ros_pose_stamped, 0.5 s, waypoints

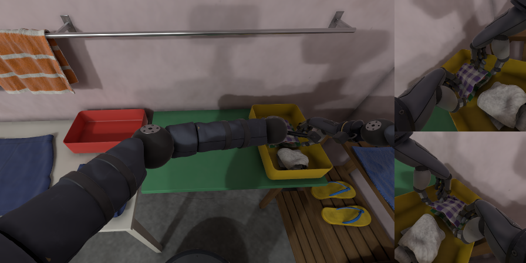R 537 -391 881, 9 21 -97, 94 31 15, 21, tips 15 29 124, 21 65 125, 4 65 125, -12 65 122, -27 68 109. L 541 -291 882, 8 -22 -97, -93 34 -15, 21, tips 15 -29 124, 21 -65 125, 4 -65 125, -13 -66 122, -28 -68 109. Base. Head 0 50. Camera 127 -1 1416, 64 0 -77, 0 -100 0
right_pose: {position: {x: 0.5370, y: -0.3909, z: 0.8811}, orientation: {x: -0.577, y: -0.808, z: -0.112, w: 0.027}}
right_gripper: {position: 0.0215}
right_thumb: {thumb_x: 0.0150, thumb_y: 0.0286, thumb_z: 0.1243}
right_index: {index_x: 0.0211, index_y: 0.0651, index_z: 0.1254}
right_middle: {middle_x: 0.0038, middle_y: 0.0651, middle_z: 0.1255}
right_ring: {ring_x: -0.0124, ring_y: 0.0655, ring_z: 0.1216}
right_little: {little_x: -0.0271, little_y: 0.0675, little_z: 0.1093}
left_pose: {position: {x: 0.5409, y: -0.2910, z: 0.8817}, orientation: {x: 0.564, y: -0.817, z: 0.114, w: 0.029}}
left_gripper: {position: 0.0210}
left_thumb: {thumb_x: 0.0151, thumb_y: -0.0288, thumb_z: 0.1241}
left_index: {index_x: 0.0211, index_y: -0.0648, index_z: 0.1253}
left_middle: {middle_x: 0.0037, middle_y: -0.0649, middle_z: 0.1250}
left_ring: {ring_x: -0.0126, ring_y: -0.0658, ring_z: 0.1215}
left_little: {little_x: -0.0277, little_y: -0.0675, little_z: 0.1095}
base: {forward: 0.0000, left: 0.0000, turn_left: 0.000}
head: {pan: 0.000, tilt: 0.874}

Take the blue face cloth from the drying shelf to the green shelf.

right_pose: {position: {x: 0.5311, y: -0.3933, z: 0.8859}, orientation: {x: -0.576, y: -0.812, z: -0.076, w: 0.052}}
right_gripper: {position: 0.0361}
right_thumb: {thumb_x: 0.0149, thumb_y: 0.0200, thumb_z: 0.1244}
right_index: {index_x: 0.0211, index_y: 0.0733, index_z: 0.1254}
right_middle: {middle_x: 0.0038, middle_y: 0.0738, middle_z: 0.1255}
right_ring: {ring_x: -0.0124, ring_y: 0.0742, ring_z: 0.1216}
right_little: {little_x: -0.0270, little_y: 0.0763, little_z: 0.1093}
left_pose: {position: {x: 0.5348, y: -0.2882, z: 0.8859}, orientation: {x: 0.562, y: -0.822, z: 0.076, w: 0.056}}
left_gripper: {position: 0.0366}
left_thumb: {thumb_x: 0.0150, thumb_y: -0.0202, thumb_z: 0.1242}
left_index: {index_x: 0.0211, index_y: -0.0736, index_z: 0.1253}
left_middle: {middle_x: 0.0036, middle_y: -0.0736, middle_z: 0.1250}
left_ring: {ring_x: -0.0126, ring_y: -0.0736, ring_z: 0.1215}
left_little: {little_x: -0.0277, little_y: -0.0763, little_z: 0.1095}
head: {pan: 0.002, tilt: 0.874}
